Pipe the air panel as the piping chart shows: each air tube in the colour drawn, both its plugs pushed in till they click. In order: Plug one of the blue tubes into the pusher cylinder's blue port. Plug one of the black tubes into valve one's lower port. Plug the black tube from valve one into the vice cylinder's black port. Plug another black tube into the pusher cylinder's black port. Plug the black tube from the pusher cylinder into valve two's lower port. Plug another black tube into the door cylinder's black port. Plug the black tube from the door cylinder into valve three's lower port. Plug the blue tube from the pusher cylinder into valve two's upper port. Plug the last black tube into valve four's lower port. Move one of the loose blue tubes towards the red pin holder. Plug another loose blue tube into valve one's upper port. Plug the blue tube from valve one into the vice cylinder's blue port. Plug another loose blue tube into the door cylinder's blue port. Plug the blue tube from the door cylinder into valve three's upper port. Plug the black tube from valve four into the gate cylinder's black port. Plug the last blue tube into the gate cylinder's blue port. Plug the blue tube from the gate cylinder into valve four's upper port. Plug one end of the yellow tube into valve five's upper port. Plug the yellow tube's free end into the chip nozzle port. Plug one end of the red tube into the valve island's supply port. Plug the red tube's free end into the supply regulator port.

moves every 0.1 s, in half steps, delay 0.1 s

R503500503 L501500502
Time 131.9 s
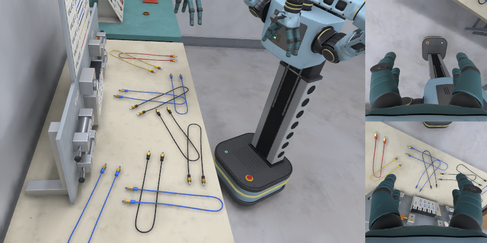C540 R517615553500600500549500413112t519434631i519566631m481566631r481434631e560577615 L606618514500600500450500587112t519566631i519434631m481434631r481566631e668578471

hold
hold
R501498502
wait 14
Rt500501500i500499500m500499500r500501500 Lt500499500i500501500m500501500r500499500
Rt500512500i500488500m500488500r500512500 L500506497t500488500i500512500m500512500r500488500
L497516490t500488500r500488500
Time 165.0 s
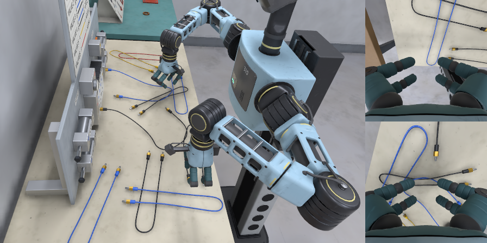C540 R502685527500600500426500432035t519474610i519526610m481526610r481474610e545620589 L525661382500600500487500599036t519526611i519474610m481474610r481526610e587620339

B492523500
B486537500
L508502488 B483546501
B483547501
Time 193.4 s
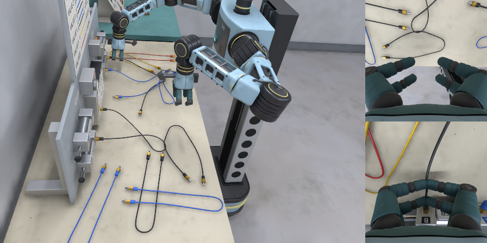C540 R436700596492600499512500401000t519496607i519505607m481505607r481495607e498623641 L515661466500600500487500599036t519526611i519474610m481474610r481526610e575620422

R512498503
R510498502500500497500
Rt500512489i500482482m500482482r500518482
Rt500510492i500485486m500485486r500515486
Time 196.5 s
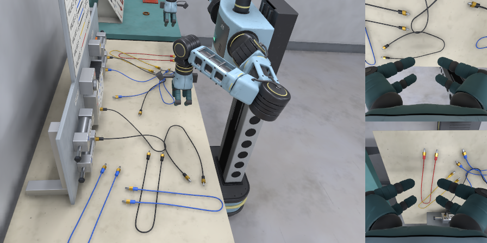C540 R499662635499600499512499401035t519474610i519526610m481526610r481474610e561627676 L515661466500600500487500599036t519526611i519474610m481474610r481526610e575620422

hold
hold
hold
R502498499
L503500497
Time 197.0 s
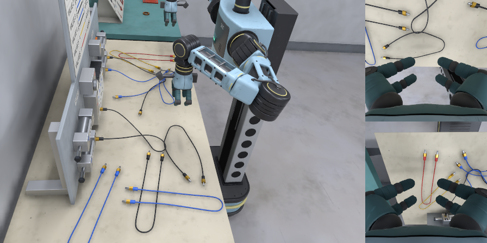C540 R499662635500600500512500401035t519474610i519526610m481526610r481474610e561627676 L515661466500600500487500599036t519526611i519474610m481474610r481526610e575620422

hold
hold
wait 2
L503500503
L502500512507498499500
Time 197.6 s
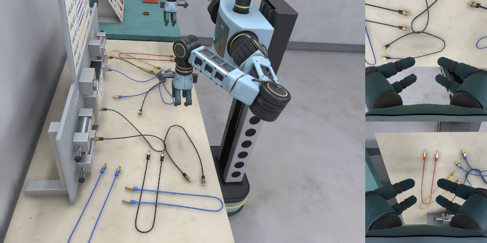C540 R499661635500600500512500401035t519474610i519526610m481526610r481474610e560627676 L515661466500600500487500599036t519526611i519474610m481474610r481526610e576620422

L499502531516496497500
L498504555528492493500
L497504582542486489500
R503500500 L494498607557478482500
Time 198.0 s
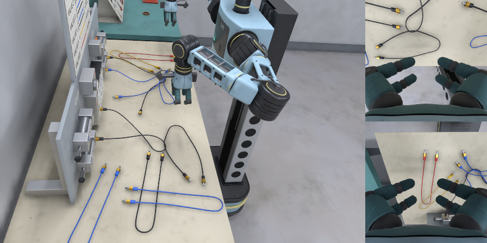C540 R499661635500600500512500401035t519474610i519526610m481526610r481474610e560627676 L514662472502599510484490598036t519526611i519474610m481474610r481526610e573618422

L491486633571468476500
L485468653583458466500
L472446666593446456500e448500503
L453422668601430440500
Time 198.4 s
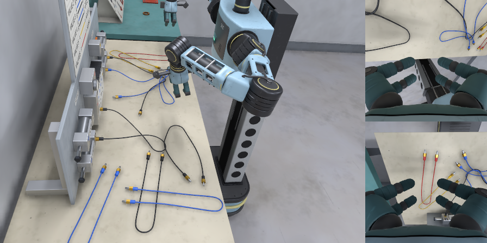C540 R500662635500600500512500401035t519474610i519526610m481526610r481474610e560627676 L512659496511586550462457582036t519526611i519474610m481474610r481526610e565616422

L426404660605416423500
L390396637606404405500
Re500502500 L349406606605394385500e431534517
L313436568600384366500e431546522
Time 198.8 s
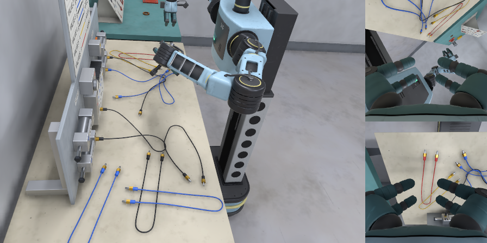C540 R500662635500600500512500401035t519474610i519526610m481526610r481474610e561627676 L498642524503537593413455521036t519526611i519474610m481474610r481526610e553618425

L289482528593380351500
L291530496583380344500
L316568476568384345500
L360594466555390351500
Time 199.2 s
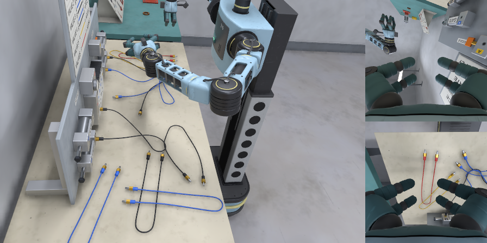C540 R499662635500600500512500401035t519474610i519526610m481526610r481474610e561628676 L461638530452505588423545455036t519526611i519474610m481474610r481526610e541626430

L407614464541396357500e448524534
L458628467531402363500e449520536
L507632471522410367500
L551620480512418375500
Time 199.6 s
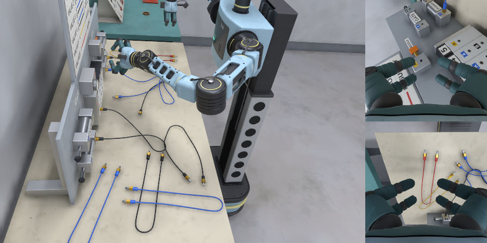C540 R499662635500600500512500401035t519474610i519526610m481526610r481474610e561627676 L445655524427536558503587451036t519526611i519474610m481474610r481526610e534628434

L585596488501426383500
L610568494492436394500
L623544494483446406500
L625524490478456418500
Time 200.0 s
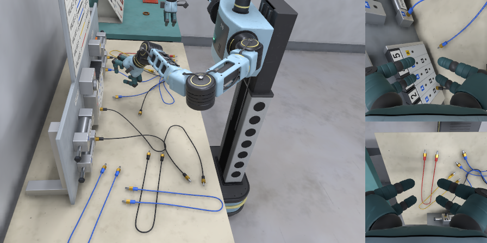C540 R499662635500600500512500401035t519474610i519526610m481526610r481474610e561627676 L459676521453583529581554477036t519526611i519474610m481474610r481526610e526628441

L618508487474464429500e466492535
L604496486472472440500e471498531
L587492484474478452500e476496527
L567488485478486463500e482494519
